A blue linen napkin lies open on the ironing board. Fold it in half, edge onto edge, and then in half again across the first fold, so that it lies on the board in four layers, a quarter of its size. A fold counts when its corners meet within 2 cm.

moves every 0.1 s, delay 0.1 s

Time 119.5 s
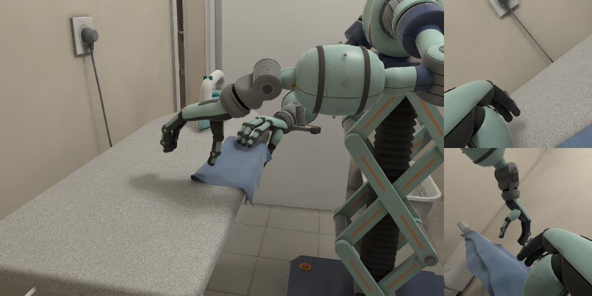C521 R520590485451567444456426449088t515496624i521598625m504598625r487598622e584567601 L482571439474596509591528469073t515497624i521409625m504410625r488409621e600531422

R507489500t500505500r500495500 L506487518500502498500r500505500
R507486500t500505500i500495500m500495500r500495500 L506487520501502498500t500495500i500505500m500505500r500505500
R508484500t500505500i500494500m500495500r500495500 L506486522501502498500t500499500i500501500m499500500r500504500
R508484499t500505500i500494500m500495500r500495500 L507487524501502497500t500495500i500503500m500501500e485473498
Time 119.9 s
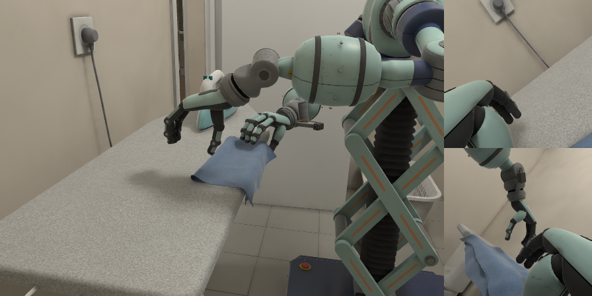C521 R522587485451567444456426449076t515501624i521592625m504593625r487593621e582566602 L483567445476597509591525467063t515493624i521414625m504415625r488414621e599529422

R509484497t500505500i500494500m500495500r500495500 L507488524500502497500t500499500i500501500m500501500r500501500e484469498
R508483496t500505500i500494500m500495500r500495500 L507490525500502497500t500499500m500501500
R507486496t500505500i500495500m500495500r500495500e492490500 L508492526501502497500t500495500i500504500m500503500
R506490496t500504500i500495500m500495500r500495500 L509494525501502497500t500499500i500501500m500501500
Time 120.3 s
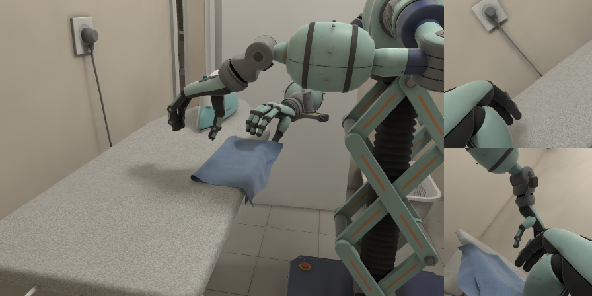C521 R525580484451567444456426449064t515507624i521584625m504587625r487586621e580563603 L484563454481598509591521466059t515490624i521416625m504416625r488417621e597524421

R505495496t500504500i500495500m500495500r500495500 L510495525500502498500t500495500i500503500m500502500
R504499496t500504500i500495500m500495500r500495500 L510496525500503498500t499502500i500499500m499500500
R502501498t500504500i500495500m500495500r500495500 L511497524501503497500m499500500
R502502499t500504500i500495500m500495500r500495500 L511498523500502497500m500499500
